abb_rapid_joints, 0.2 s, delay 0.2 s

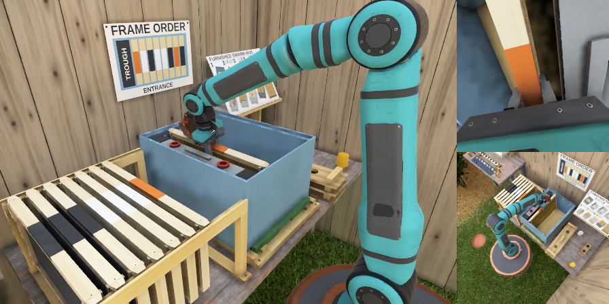R joints 6 6 112 -16 64 9, 666 -119 245, -4 -25 -97, 13 96 -25, 27. Base. Camera 95 644 716, 50 -75 -44, -83 -55 -1
MoveAbsJ [5.9,5.9,111.5,-16.2,64.0,9.4], vmax, fine, tool0;
g_MoveTo 27.4;
Set_base [0.0,0.0,0.0];

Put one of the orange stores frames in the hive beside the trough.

MoveAbsJ [8.8,5.5,111.1,-5.6,63.1,2.2], vmax, fine, tool0;
g_MoveTo 15.5;
Set_base [0.0,-0.1,0.0];
